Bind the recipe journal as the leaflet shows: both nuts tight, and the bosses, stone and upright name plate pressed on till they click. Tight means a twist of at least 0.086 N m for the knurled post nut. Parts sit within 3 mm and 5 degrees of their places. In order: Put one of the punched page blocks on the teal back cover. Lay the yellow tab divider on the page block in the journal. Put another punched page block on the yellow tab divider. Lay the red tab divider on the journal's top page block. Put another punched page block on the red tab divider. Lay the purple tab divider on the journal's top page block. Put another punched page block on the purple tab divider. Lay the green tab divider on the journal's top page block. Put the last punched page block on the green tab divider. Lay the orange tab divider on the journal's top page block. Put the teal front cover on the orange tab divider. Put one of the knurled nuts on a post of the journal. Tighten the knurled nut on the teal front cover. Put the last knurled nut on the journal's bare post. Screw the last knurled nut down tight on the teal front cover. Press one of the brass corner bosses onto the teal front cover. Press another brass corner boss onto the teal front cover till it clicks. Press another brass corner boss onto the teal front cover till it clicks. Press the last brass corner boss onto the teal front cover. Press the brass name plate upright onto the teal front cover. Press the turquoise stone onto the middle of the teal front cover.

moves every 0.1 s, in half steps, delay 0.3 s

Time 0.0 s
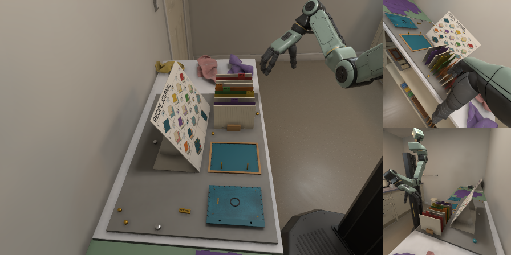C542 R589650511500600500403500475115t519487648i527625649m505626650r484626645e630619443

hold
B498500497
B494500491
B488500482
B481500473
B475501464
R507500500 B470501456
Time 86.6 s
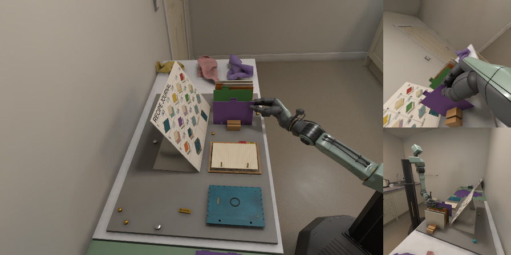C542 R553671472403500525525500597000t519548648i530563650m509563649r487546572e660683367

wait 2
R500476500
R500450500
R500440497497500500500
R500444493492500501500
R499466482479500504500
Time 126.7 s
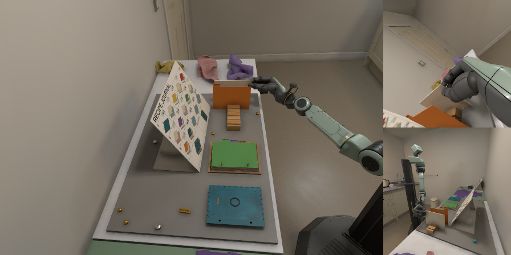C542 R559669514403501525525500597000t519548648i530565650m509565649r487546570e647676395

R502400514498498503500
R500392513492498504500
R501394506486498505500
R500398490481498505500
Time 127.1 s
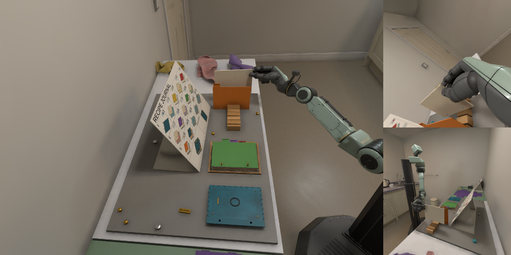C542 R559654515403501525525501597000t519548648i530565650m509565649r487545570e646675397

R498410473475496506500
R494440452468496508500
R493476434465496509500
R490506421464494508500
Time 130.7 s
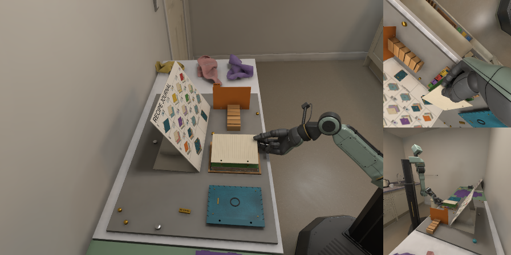C542 R551682431401501511503599514000t519547648i530564650m509565649r487545570e665683362

R501500498513500500500
R501500498507500500500
hold
hold
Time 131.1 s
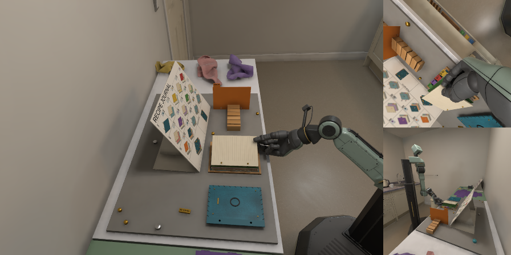C542 R551683430401502511504598522000t519547648i530564650m509565649r487545570e667683360

Rt501500500i501501500m499500500r500503509
Rt500501500r500503507
Rr500503505
Ri500498500r500501499
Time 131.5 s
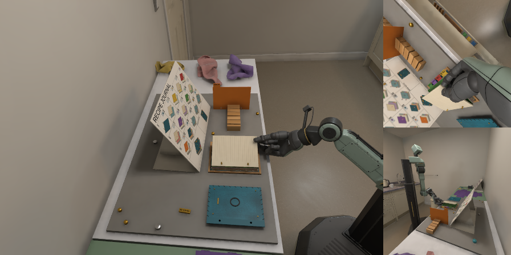C542 R551683430401501511504597525000t519547648i530564650m509565649r487545570e667683360

Rt500504499
hold
R504500498t500503499i499499499
R531502496t500501500i500500499
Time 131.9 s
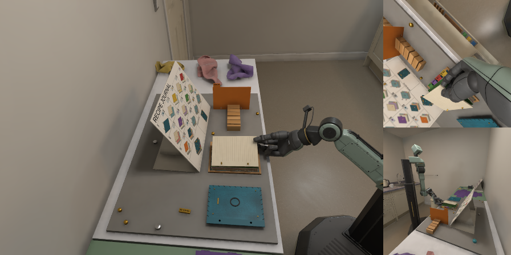C542 R551683430401501511504597525001t519545649i531566650m508566650r487549577e667683360

R555504494501500498500t500499500i500501500m500500499r500500501
R548498494499500492500m500501500
R525494497498500483500t500496500i500504500m500504500r500500502
R509496502t500496500i500505500m500505501r500500502
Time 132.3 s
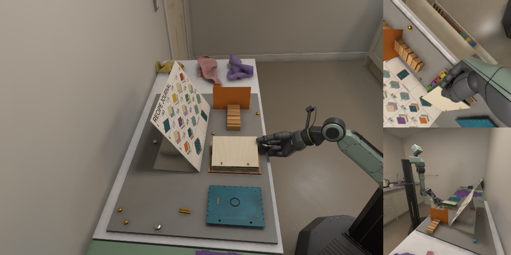C542 R555684430401502511504597525000t519546649i531565649m508566650r487548576e669683358

Rr500500502
Rr500500502
R501498498500500500500
R502498501501500498500
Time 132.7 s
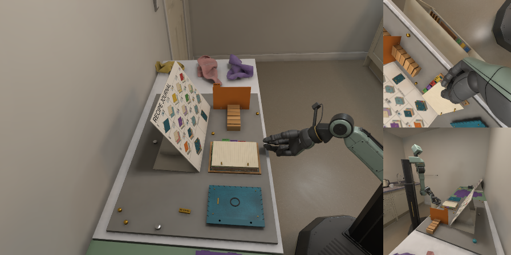C542 R561684429401509511512596524008t519542649i531570650m508570650r487548578e671683356

R505494514507500498500
R510488530517502498500
R510486546525502497500
R507486556531502496500
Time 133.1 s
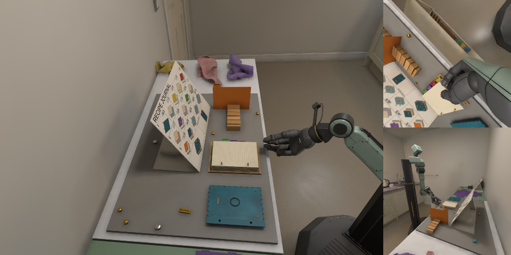C542 R561683430401510511512596525010t519541649i531571650m508571650r487548580e670683356

R502488562534502496500
R501490564535502497500
R500490566535502497500
R501490564534504496500
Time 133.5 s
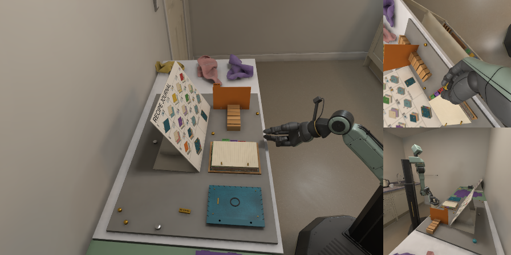C542 R563680440401510514515589544010t519541649i531571650m508571650r487548580e669683358

R502492562534504496500
R504492564535502497500
R503490565535502497500
R501490564535504497500
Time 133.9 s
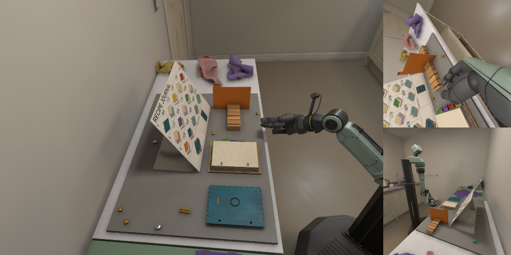C542 R563678455402509517518574565010t519541649i531571650m508571650r487548580e666683360

R502490562535504497500
R504490564536504495500
R504490564534504496500
R504490564534502496500
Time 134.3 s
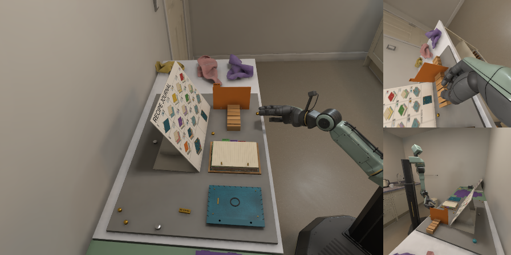C542 R563676469402506520520553582010t519541649i531571650m508571650r487548580e663683364

R504490564535502497500
R502490562535504497500
R502492557530504498500
R502492550525502497500
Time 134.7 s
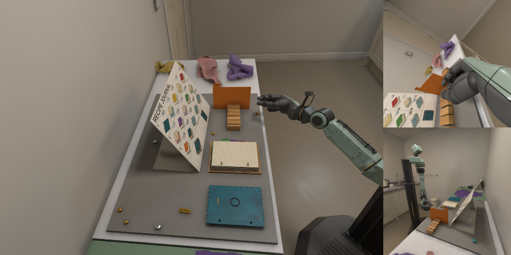C542 R564674484403504522522528593010t519541649i531571650m508571650r487548580e659683370

R503494542522502497500
R499496534517502498500
R497498523508502499500
R499498512
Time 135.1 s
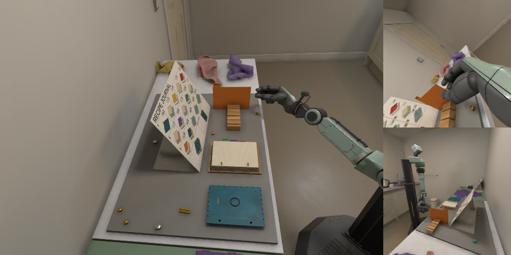C542 R564671496403501524524506597010t519541649i531571650m508571650r487548580e656682377

hold
hold
R484500501502500501500
R468500503
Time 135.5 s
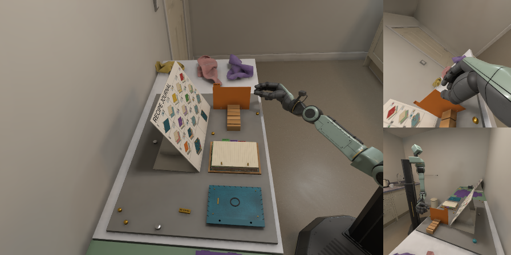C542 R564671500403501525525501597010t519541649i531571650m508571650r487548580e654681382

R466500504
R475500503
R479498501
R480498503
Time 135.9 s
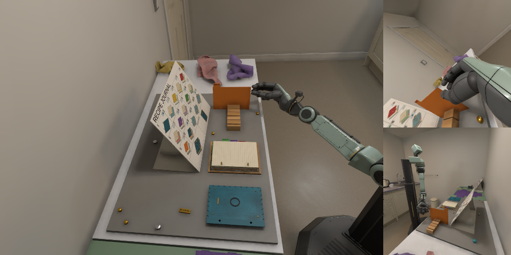C542 R559671500403500525525500597010t519541649i531571650m508571650r487548580e652680383

hold
hold
hold
R500500500
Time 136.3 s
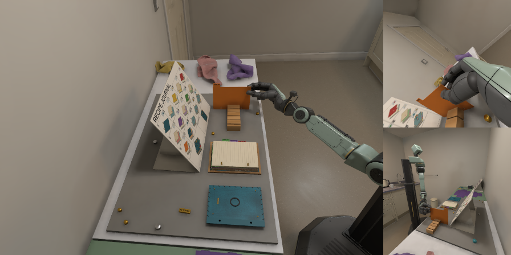C542 R554671501403500525525500597010t519541649i531571650m508571650r487548580e649679385

Rt500502500i500498500m500498500
Rt500506500i500495500m500495500
Ri500495500
Rt500505500i500494500m500495500
